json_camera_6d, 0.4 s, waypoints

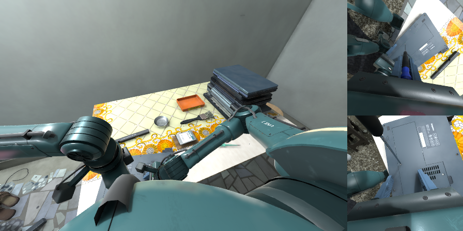R -111 287 468, -57 62 54, -10 -71 70, 66. L -149 186 354, -1 70 71, -62 -56 55, 17. Base. Head -20 45. Camera 573, 0 -71 -71
{"right": {"position": [-0.111, 0.287, 0.468], "rotation": [-0.814, -0.345, -0.468, -0.101, -0.709, 0.698], "gripper": 0.066}, "left": {"position": [-0.149, 0.186, 0.354], "rotation": [-0.781, 0.441, -0.442, -0.624, -0.559, 0.545], "gripper": 0.017}, "base": [0.000, 0.000, 0.000], "head": [-0.351, 0.784]}

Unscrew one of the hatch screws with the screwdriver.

{"right": {"position": [-0.112, 0.287, 0.470], "rotation": [-0.815, -0.343, -0.468, -0.099, -0.713, 0.695], "gripper": 0.066}, "left": {"position": [-0.152, 0.188, 0.357], "rotation": [0.093, 0.706, -0.702, -0.996, 0.065, -0.066], "gripper": 0.000}, "base": [0.000, 0.000, 0.000], "head": [-0.351, 0.784]}
